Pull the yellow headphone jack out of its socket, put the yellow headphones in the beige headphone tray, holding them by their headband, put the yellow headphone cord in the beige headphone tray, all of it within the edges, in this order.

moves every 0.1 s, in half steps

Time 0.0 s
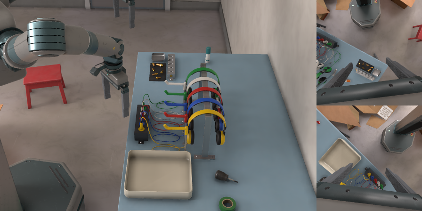C539 R465756561500600500441500581128e426644499 L463737703500600500441500581128e385680736

R496498501500500500491 L496498501
R501504506500504500500
R510512512500510500476
R525528526500522500500
R537544538500532500476
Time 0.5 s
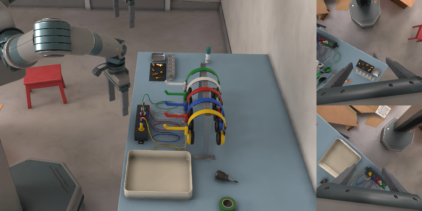C539 R467759564500600500448500586084e430645501 L463737703500600500441500581128e385680736

R547556549500542500500
R554564556500546498476
R557566559500550498500e592532576
R557568561502550498483e589530584
R554564558502548498500e579526584
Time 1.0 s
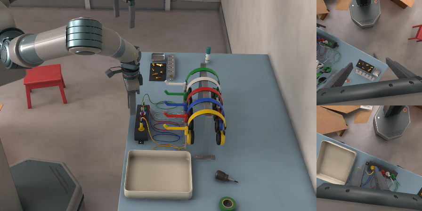C539 R479772575500600499478501597033e450651515 L463737703500600500441500581128e385680736

R549556552502542498494e568526578
R539544540502534498500e551522562
R527530530502524498500e534518545
R515516518504514497500e519512527
Re510508512
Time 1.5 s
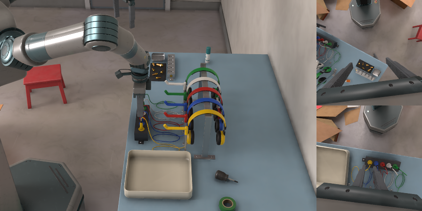C539 R487782583500600500502500600027e460655528 L463737703500600500441500581128e385680736

R499498504502502500500
hold
hold
hold
hold
hold
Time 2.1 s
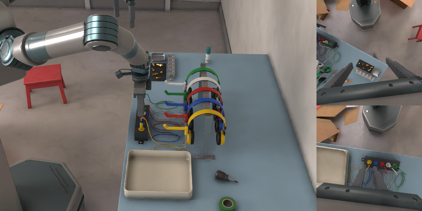C539 R487782584500600500502500600027e460655528 L463737703500600500441500581128e385680736

R494494499
hold
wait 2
R498498498
hold
R498500498
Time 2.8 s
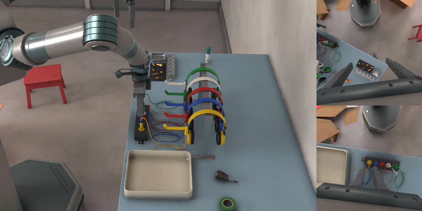C539 R487782583500600500502500600027e460655528 L463737703500600500441500581128e385680736

R498514500
R498532502
R498552502
R498564500
R498570500
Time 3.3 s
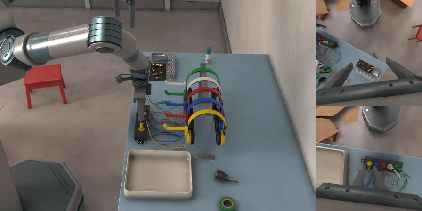C539 R487788584500600500502500600027e464659531 L463737703500600500441500581128e385680736

R498566500
R498556500
R496542501
R498530500
R498522500
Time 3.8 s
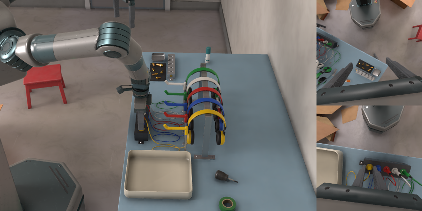C539 R487802584499600500502500600027e469666536 L463737703500600500441500581128e385680736

hold
hold
hold
R496498499
R496498499500500498472
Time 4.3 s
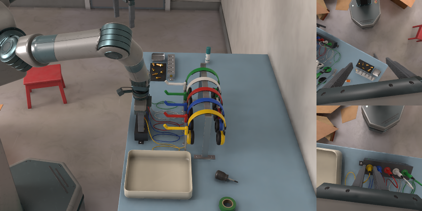C539 R488804584500600500502500600027e469667536 L463737703500600500441500581128e385680736

hold
hold
hold
hold
R498498498
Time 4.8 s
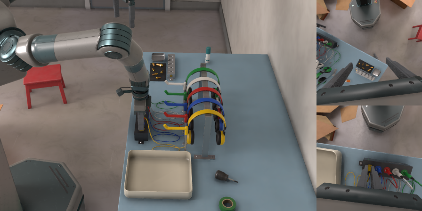C539 R487804584500600501502499600011e469667536 L463737703500600500441500581128e385680736

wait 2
R498488498
R497476496
R497462496
R497450496
R498444498
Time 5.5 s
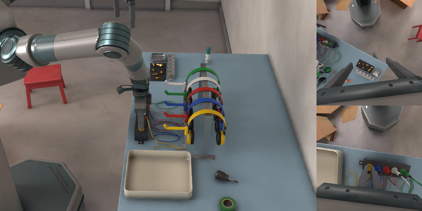C539 R487800584500600500502500600011e468665534 L464737703500600500441500581128e385680736

R498436498
R498450498
R498468500
R498490500
L498500502
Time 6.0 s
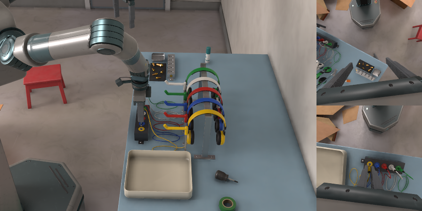C539 R487791583500600500502500600011e464660531 L463737703500600500441500581128e385680736

hold
hold
R496496501 L496496499
hold
hold
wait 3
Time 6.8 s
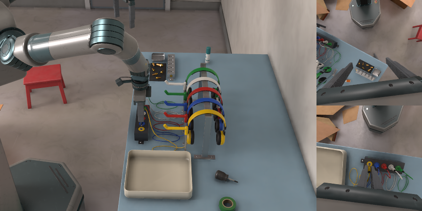C539 R487791584500600500502500600011e464660531 L463737703500600500441500581128e385680736

R489498484500500500509
R480498463
R464504431e472504442
R454514410500500500509e464508429
R452540409
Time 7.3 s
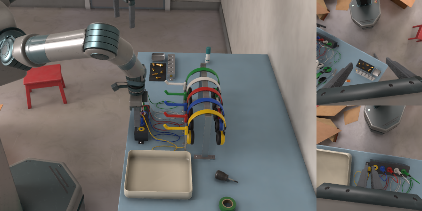C539 R483792574500600501502499600012e459661522 L463737703500600500441500581128e385680736

R457564426
R470570452
R485562474
R503544491
R516530497
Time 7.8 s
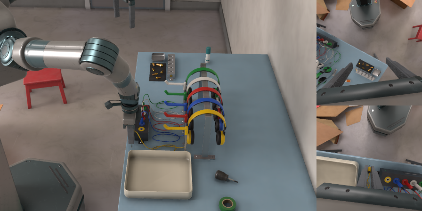C539 R478805563500600500502500600012e460670516 L464737703500600500441500581128e385680736

R526518500
R535514500
R538516500500500500509
R540520499
R536524498
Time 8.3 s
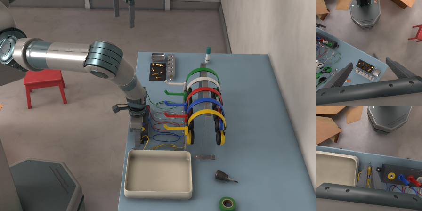C539 R484810563500600500502500600013e463674518 L463736703500600500441500581128e385680736

R530526499
R522524500
R514520500
hold
R500504500502500498517
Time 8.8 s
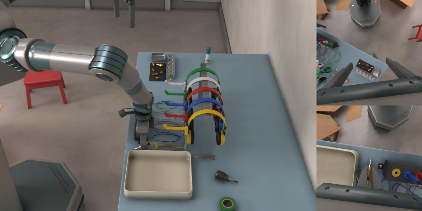C539 R490815563499600500502500600012e465678521 L463737703500600500441500581128e385680736

hold
hold
R498496500
hold
hold
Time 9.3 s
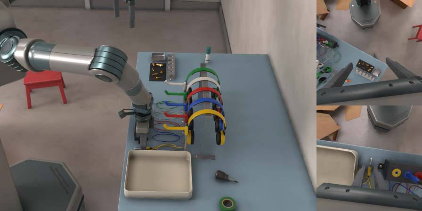C539 R491816563500600500502500600029e465678520 L463737703500600500441500581128e385680736

hold
R498480500
R498460500500500500504
R500428502e480458487
R500404502498500500505
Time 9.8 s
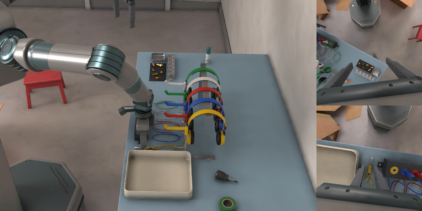C539 R491812563500600500502500600033e463675518 L464737703500600500441500581128e385680736

R505384503
R507376503498500500505
R507372503
R509372503500500500505
R512372502e460440491
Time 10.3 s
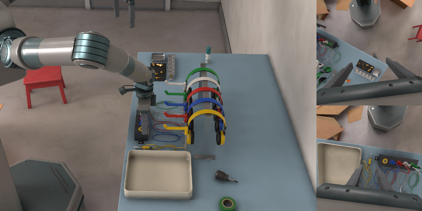C539 R493784564501600500502500600048e453661512 L463737703500600500441500581128e385680736

R523374502498500502505
R539380502
R557390502
R579408499
R599428497
